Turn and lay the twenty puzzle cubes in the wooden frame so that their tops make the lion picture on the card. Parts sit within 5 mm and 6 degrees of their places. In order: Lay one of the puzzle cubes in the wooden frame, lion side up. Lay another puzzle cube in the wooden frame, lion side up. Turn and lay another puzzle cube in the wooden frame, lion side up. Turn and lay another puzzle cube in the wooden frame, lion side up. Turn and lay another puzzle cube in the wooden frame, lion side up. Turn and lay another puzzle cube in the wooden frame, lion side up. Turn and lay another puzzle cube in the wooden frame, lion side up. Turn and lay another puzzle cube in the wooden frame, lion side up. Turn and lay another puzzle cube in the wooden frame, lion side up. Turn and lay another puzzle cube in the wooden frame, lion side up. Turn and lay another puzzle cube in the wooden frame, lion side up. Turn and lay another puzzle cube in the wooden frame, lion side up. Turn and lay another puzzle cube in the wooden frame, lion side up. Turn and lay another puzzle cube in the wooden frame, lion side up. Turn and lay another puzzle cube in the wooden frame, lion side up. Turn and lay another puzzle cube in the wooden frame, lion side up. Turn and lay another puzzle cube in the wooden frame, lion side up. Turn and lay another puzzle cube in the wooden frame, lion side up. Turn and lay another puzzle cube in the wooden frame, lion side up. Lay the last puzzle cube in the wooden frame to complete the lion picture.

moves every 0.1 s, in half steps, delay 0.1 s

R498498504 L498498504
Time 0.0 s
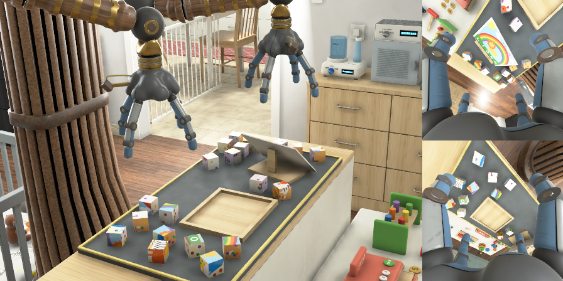C522 R458634592500600500554500584196t500390679i609500679m500609679r391500679e364523572 L546629670500600500446500416195t500610679i610500679m500390679r390500679e445566693

Ri503500499r497500499
Ri513500494r487500494
Ri523500489r477500489
Ri526500486r474500486
Ri522500486r478500486
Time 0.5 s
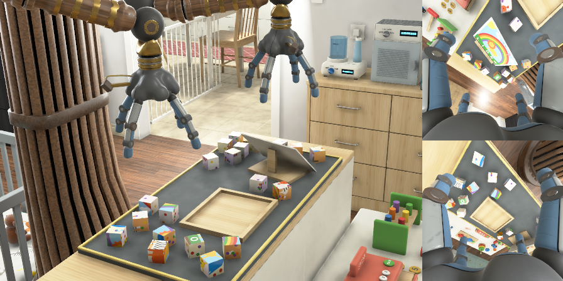C522 R458634592500600500555500584196t500390679i630500669m500609679r370500669e364523572 L546629670500600500446500416195t500610679i610500679m500390679r390500679e444566693

Ri515500488r485500488
Ri509500492r491500492
hold
Rt500501500
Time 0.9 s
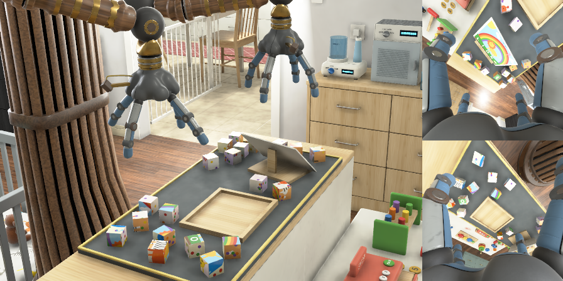C522 R458634592500600500555500584196t500390679i645500658m500609679r355500658e364523572 L546629670500600500446500416195t500610679i610500679m500390679r390500679e445566693

Rt500506500m500494500 L503498512
Rt500511500m500489500 L508498530
Rt500511500m500489500 L518500557
Rt500509500m500489500 L528500583
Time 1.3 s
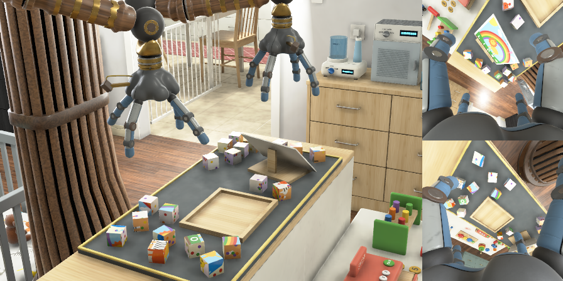C522 R458634592500600500555500584183t500399679i646500657m500601679r354500657e364523572 L548629674500600500446500416195t500610679i610500679m500390679r390500679e445567694

Rt500506500m500489500 L536500600
Rt500505500m500489500 L536500604
Rt500505500m500489500 L536500606e542510519
R499498502t500507500m500489500 L536498604
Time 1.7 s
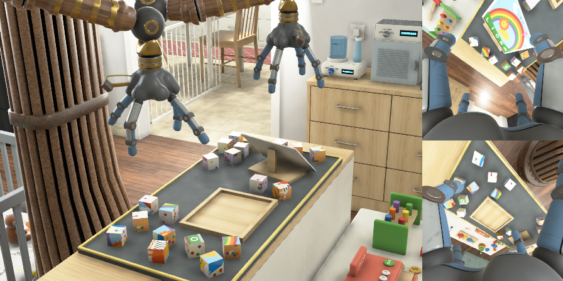C522 R458634593500600500554500584158t500408679i646500657m500586679r354500657e364523572 L557629698500600500445500416195t500610679i610500679m500390679r390500679e453572699

Rt500508500m500489500 L536498604
Rt500508500m500489500 L536500604
Rt500508500m500489500 L536500604
Rt500508500m500489500 L536498604e554502526
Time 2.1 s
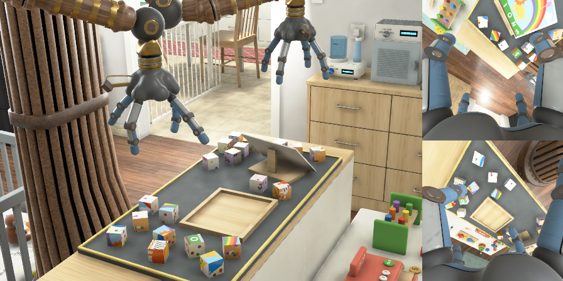C522 R458634592500600500555500584136t500418679i646500657m500573679r354500657e364523572 L565629720500600500445500416195t500610679i610500679m500390679r390500679e463575705

Rt500508500m500488500 L537498607
Rt500508500m500488500 L536500606
Rt500508500m500488500 L536500606
R498496504t500510500m500487500 L536500604
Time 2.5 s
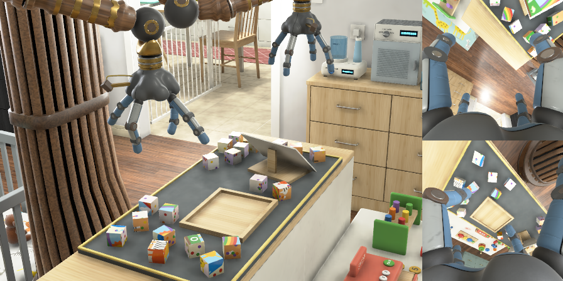C522 R458634592500600500555500584112t500428679i646500657m500559679r354500657e364523572 L574629743499600500445500416195t500610679i610500679m500390679r390500679e476575713

Rt500511500m500487500 L536500604e560494538
Rt500512500m500487500 L536498604e562492539
Rt500512500m500487500 L536498604e561492545
Rt500513500m500487500 L536500606e561492549
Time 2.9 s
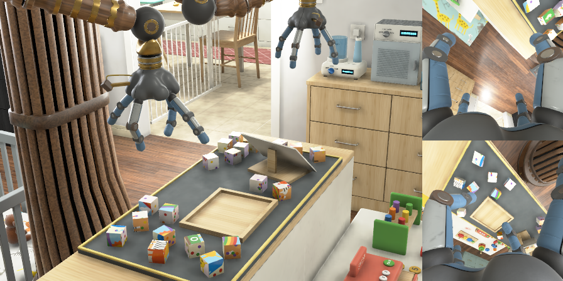C522 R458634592500600500555500584082t500443679i646500657m500544679r354500657e364523572 L582629765499600500446499416195t500610679i610500679m500390679r390500679e489574722

Rt500513499m500494499 L536498606e560488551
Rt500513499m500493499 L536500604e560486556
Rt500513500 L536500604e560484558
Rt500512500 L536498604e558482561
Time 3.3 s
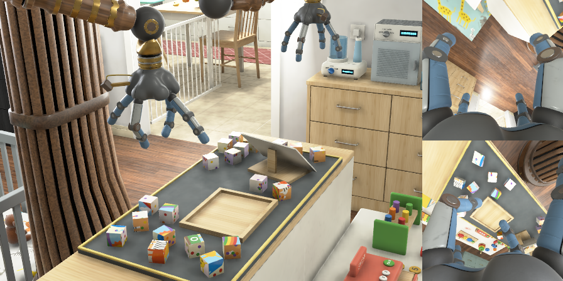C522 R458634592500600500555500584057t500459679i646500657m500535679r354500657e364523572 L591629788499600500445499416195t500610679i610500679m500390679r390500679e503571734

Rt500503499i499500501m500493498r501500501 L535498603e556480565
Rt500511495i496500504m500480492r504500504 L536498604e555476568
R499498502t500503499i500500501m500498499r500500501 L535500603e553474572
Rt500510497i496500503m500491496r504500503 L534498599
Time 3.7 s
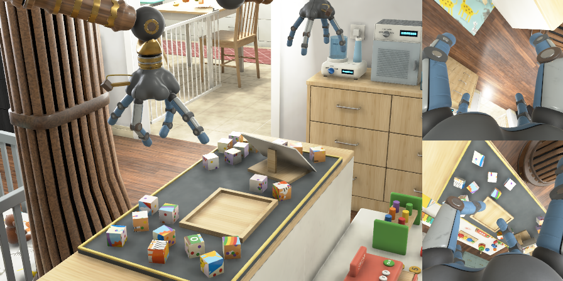C522 R459634593500600500555500584033t500470676i644500659m500522674r356500659e364523572 L599629810499600500446499416195t500610679i610500679m500390679r390500679e515566750

Rt500496503i502500498m500511505r498500498 L529498581
Rt500497503 L518498557
R497498501t500495503i505500496r495500496 L510498531
Ri505500496r495500496 L501498512
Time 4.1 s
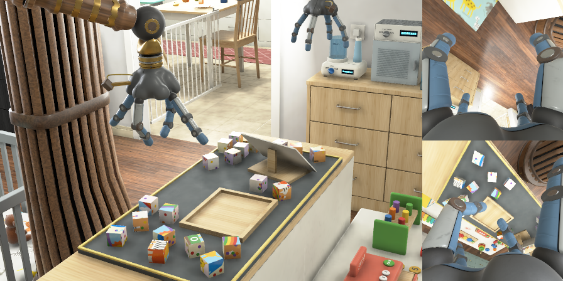C522 R459634593500600500555500584045t500467679i642500661m500532679r358500661e364523572 L604629824499600500446499416195t500610679i610500679m500390679r390500679e522562761

Ri504500496r496500496
Ri502500498m500501500r498500498
Ri502500498r498500498
Ri504500496r496500496
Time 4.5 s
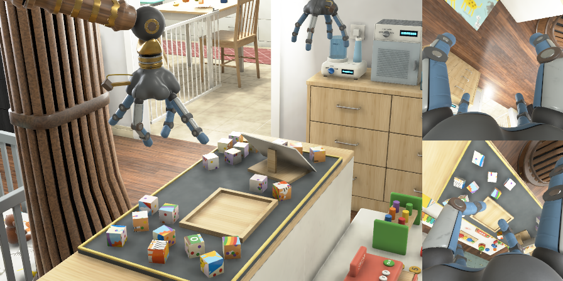C522 R459634593500600500555500584047t500467679i643500660m500533679r357500660e364523572 L604629824500600500446500416195t500610679i610500679m500390679r390500679e521563761

hold
R497498503 L496498500
hold
R495498502
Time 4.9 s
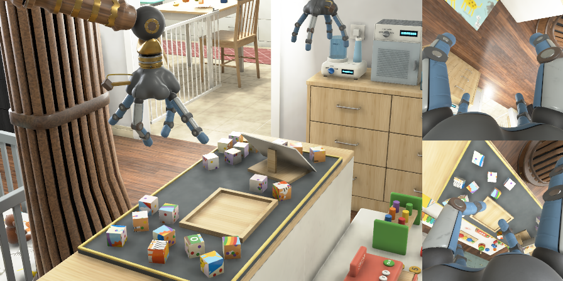C522 R459634593500600500555500584047t500467679i644500660m500533679r356500660e364523572 L604629824500600500446500416195t500610679i610500679m500390679r390500679e521563761

L497498501
R497498501
B501501502
B504504513
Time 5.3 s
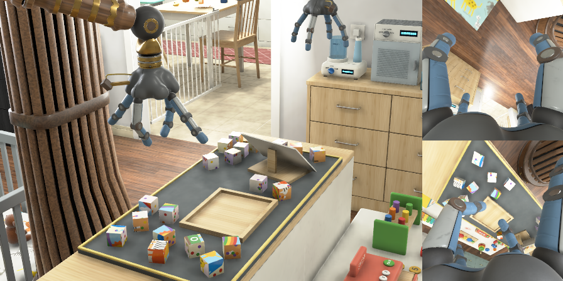C522 R459634593500600500554500584047t500467679i644500660m500533679r356500660e364522572 L604629824500600500446500416195t500610679i610500679m500390679r390500679e521563761

B508509530
B511514543
B513516547
B512514541
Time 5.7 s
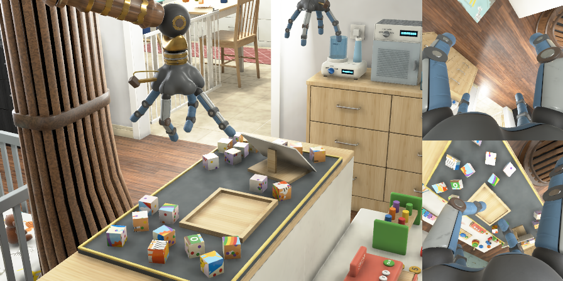C522 R482634605500600500544500590047t500467679i644500660m500533679r356500660e391523573 L600629851500600501456500410195t500610679i610500679m500390679r390500679e525563779

B507509525
hold
hold
hold
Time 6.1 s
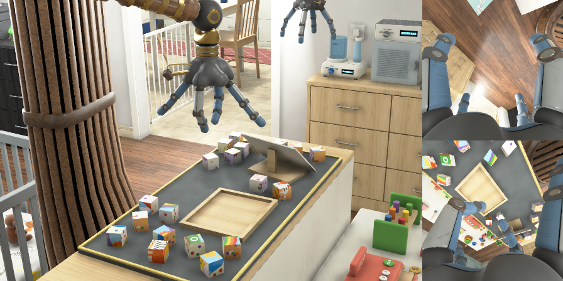C522 R491633611500600500540500591047t500467679i643500660m500533679r356500660e400522575 L598629862500600500460500408195t500610679i610500679m500390679r390500679e526563786

hold
hold
hold
hold
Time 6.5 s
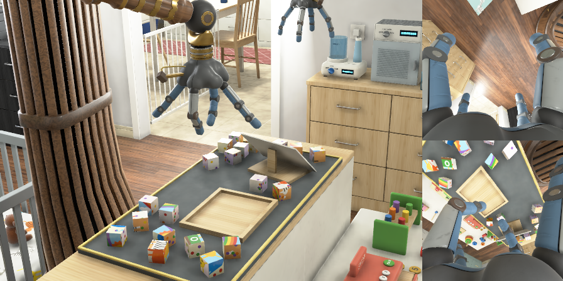C522 R490634610500600500540500591047t500467679i643500660m500533679r356500660e401523575 L597629861500600500460500408195t500610679i610500679m500390679r390500679e526563786

hold
hold
hold
R496498498
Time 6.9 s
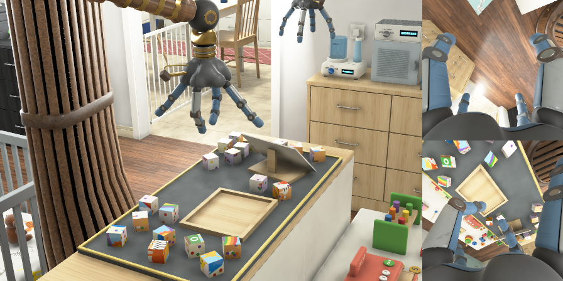C522 R490634611500600500540500591047t500467679i643500660m500533679r356500660e400522575 L597629862500600500460500408195t500610679i610500679m500390679r390500679e526563786

L498498499
Re506506501 Le504502502
Re504508500 Le504508500
Re505510498 Le507512499
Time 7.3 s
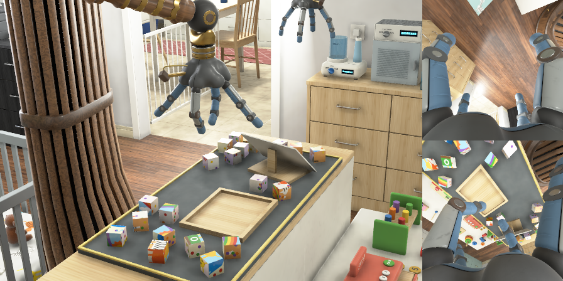C522 R491634611500600500540500591047t500467679i643500660m500533679r356500660e400523575 L598629862500600500460500408195t500610679i610500679m500390679r390500679e526564786

Re503510497 L497494501e507512499
Re503512499 Le506514501
Re503512497 Le507514499
Re503514497 Le509518500
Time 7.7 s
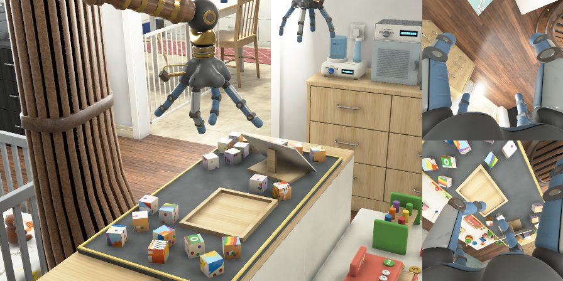C522 R491634611500600500540500591047t500467679i643500660m500533679r356500660e400525574 L597629862500600500460500408195t500610679i610500679m500390679r390500679e527568785

Re503516497 Le509520500
Re503518497 Le511520500
R497496501e503518497 Le512522499
Re503520497 Le511524500
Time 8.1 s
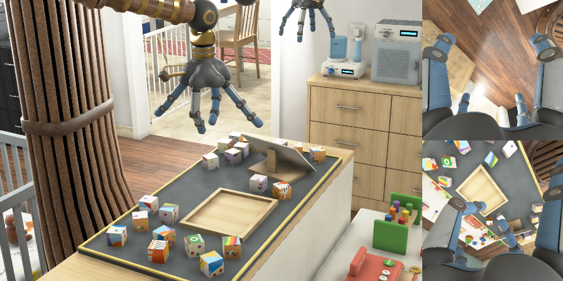C522 R491633611500600500540500591047t500467679i643500660m500533679r356500660e399528573 L598629862500600500460500409195t500610679i610500679m500390679r390500679e529573785

Re503520499 Le511522500
Re503518499 Le511520500
Re504520500 Le511522500
Re504520500 Le510522502
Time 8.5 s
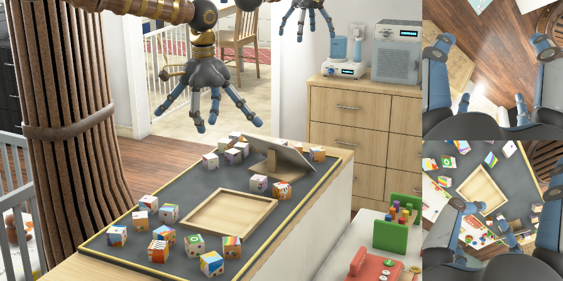C522 R490633611500600500540500591047t500467679i643500660m500533679r356500660e398532572 L597629862500600500460500408195t500610679i610500679m500390679r390500679e531578784

Re504520500 Le510520502
Re504518500 Le510520502
Re504520500 Le510522502
Re504520500 Le510520502
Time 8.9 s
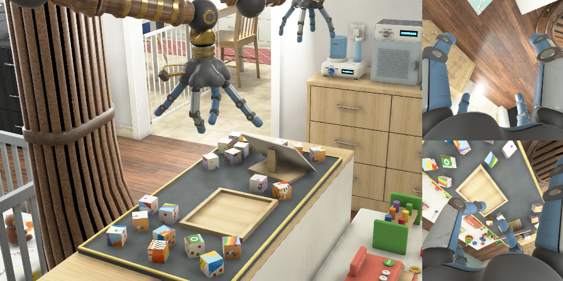C522 R490633611500600500541500591047t500467679i643500660m500533679r356500660e397535572 L597629862500600500460500409195t500610679i610500679m500390679r390500679e533583784

R499500502e504520500 Le510518502
Re506518501 L497500501e510518502
R497500501e504520500 Le510520502
Re504520502 Le510520502
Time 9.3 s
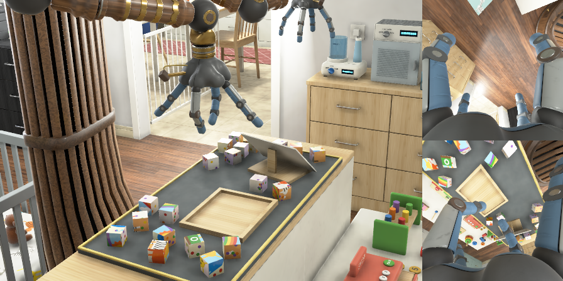C522 R491633611500600500540500591047t500467679i643500660m500533679r356500660e396539572 L597629862500600500460500408195t500610679i610500679m500390679r390500679e534588784

Re504518502 Le510518502
Re505516502 Le507514503
Re506514501 Le505508502
Re506510501 L497500501e504506502
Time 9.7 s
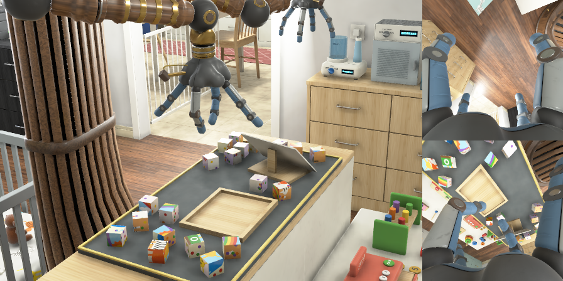C522 R491633611500600500540500591047t500467679i643500660m500533679r356500660e395542572 L598629862500600500460500408195t500610679i610500679m500390679r390500679e536591785

R498502499 Le504506502
hold
R497500501
hold
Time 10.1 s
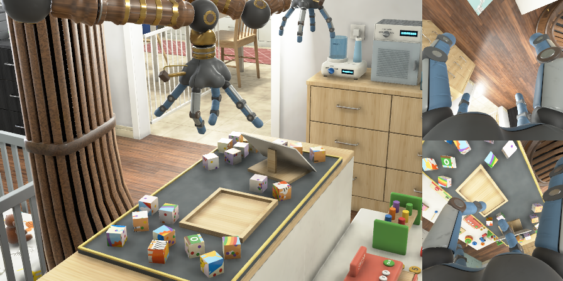C522 R491634611500600500540500591047t500467679i643500660m500533679r356500660e395543572 L598629862500600500460500408195t500610679i610500679m500390679r390500679e536592785

hold
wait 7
R500500500
hold
hold
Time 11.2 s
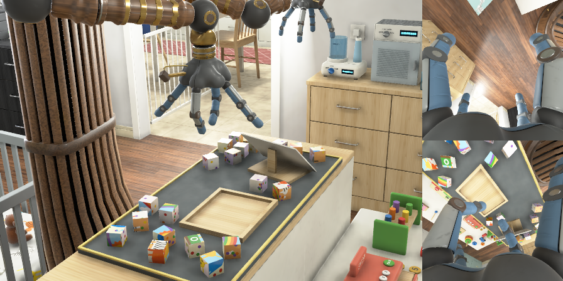C522 R491634611500600500540500591047t500467679i643500660m500533679r356500660e395543572 L597629862500600500460500408195t500610679i610500679m500390679r390500679e536592785

hold
R504486521500492500500
R513476545500484500500
R526484578499472502500e569492511
R538498605501462503500e596504517
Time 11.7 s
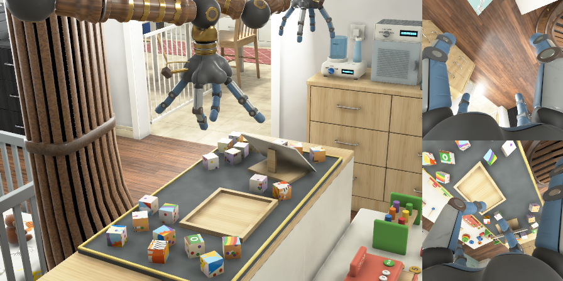C522 R493631617500600500533500595047t500467679i643500660m500533679r356500660e403541573 L597629862500600500460500408195t500610679i610500679m500390679r390500679e536593785

R545514619501456503500e615514528
R543530623499454502500e620526534
R541552624499454502500e620540541
R542564622502454501500e620548550
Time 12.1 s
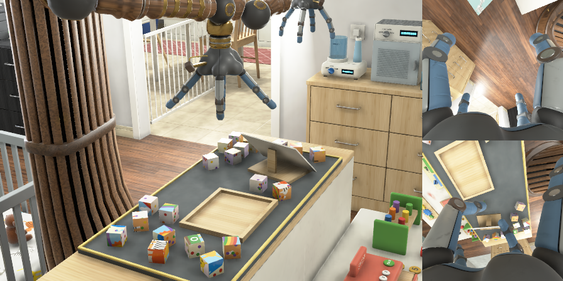C522 R503636643497600499499501600047t500467679i643500660m500533679r356500660e428546580 L598629862500600500460500408195t500610679i610500679m500390679r390500679e536592785

R540576621502454501500e619556562 L496500500e500502500
R542576622500456500500e617554572
R542574622500456500500e614554584
R542574622500454500500e606554591
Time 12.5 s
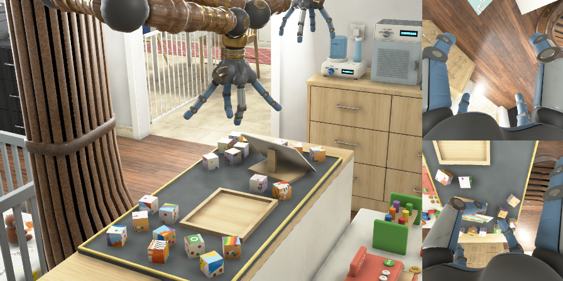C522 R513652670496600498465500594047t500467679i643500660m500533679r357500660e454557596 L598629862500600500460500408195t500610679i610500679m500390679r390500679e536593785

R542574620501454498500e596556598
R542576620501456498500e590550606
R541576617501456498500
R538572611501458498500
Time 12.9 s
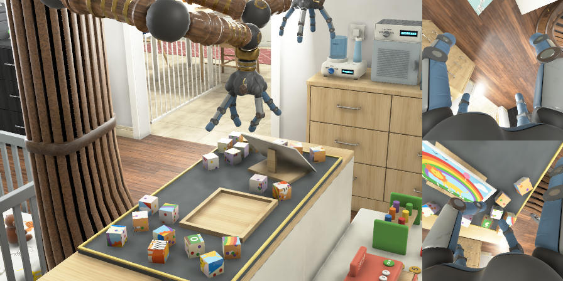C522 R523669697495600496435499576047t500467679i643500660m500533679r356500660e474568619 L598629862500600500460500408195t500610679i610500679m500390679r390500679e536593785

R528556585499468497500
R517540554499480497500e529524561
R507520523502490496500
R501504503
